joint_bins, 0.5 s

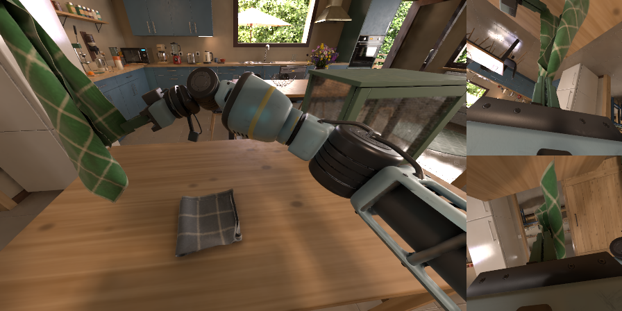R joints 127 2 -74 58 125 -48 -43, 616 188 1058, 4 93 -36, -100 5 0, 2. L joints 159 34 -62 70 76 -111 54, 575 282 1303, 66 1 -75, -27 94 -23, 2. Torso joints 296. Base. Head -8 35. Camera 235 -12 1214, 81 -11 -57, -14 -99 0

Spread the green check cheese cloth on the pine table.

146 144 124 139 123 104 140 2 128 132 123 135 134 135 60 0 128 128 128 128 128 128
